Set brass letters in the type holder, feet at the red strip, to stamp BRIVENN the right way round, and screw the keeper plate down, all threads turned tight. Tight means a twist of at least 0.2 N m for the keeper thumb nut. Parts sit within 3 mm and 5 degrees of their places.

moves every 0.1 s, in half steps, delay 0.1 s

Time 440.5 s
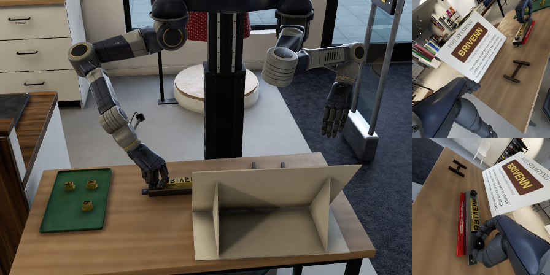C532 R458722533500600500591500458027t515525625i523567625m506566625r490540566l478539560e398650606 L602693569500600500544500590096t515512623i521394624m504394625r487393622l472396602e553635554

Rt500499500i500494500m500495500
Ri500494500m500495500
Ri500493500m500499500
Ri500493500m500501500
Ri500492499
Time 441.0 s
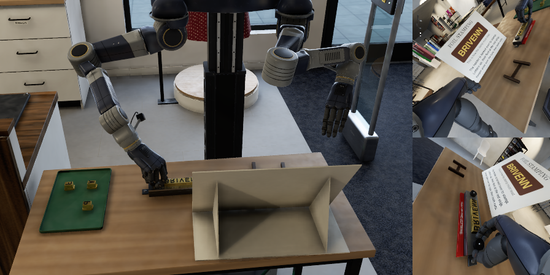C532 R459722532501600500591499458023t515524625i524562626m506561626r490540566l478539560e398650606 L602693569500600500544500590096t515512623i521394624m504394625r487393622l472396602e553635554

Ri500491499
Rt501508499i499493498m500496499
Rt502520495i497488495m499491496r500500497l501500498
R496508506502508502500t503531489i496484492m499486493
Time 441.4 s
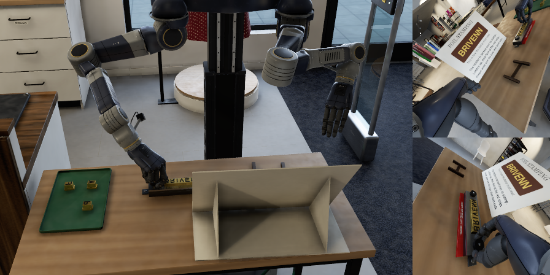C532 R459722532501600500591499458021t515524625i525559627m506561626r490540566l478539560e398650606 L602693569500600500544500590096t515512623i521394624m504394625r487393622l472396602e553635554

R496508504502518502500t503534487i496481492m499485493r500500497l501500497
R496506504500528502500t504533487i496481492r500500497
R496506504500538502500r500500497l501500498e492474510
R496508502502544502500t506532488m500485493r500500497l500500498
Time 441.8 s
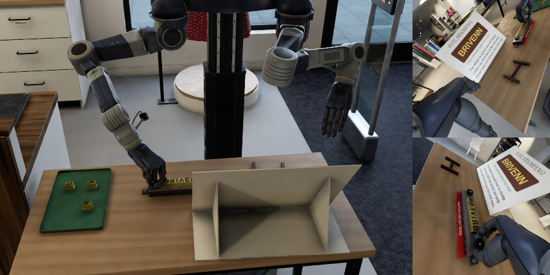C532 R458722533501600500585499447017t513527624i525558626m506560625r490540563l479539557e398649608 L601693569500600500544500590096t515512623i521394624m504394625r487393622l472396602e553635554

R494508502502544502500t508532488m500484492r500500497l500500498
R494506504500536502500
R496506504500526502500r500501497l500501498
R496506504500516502500
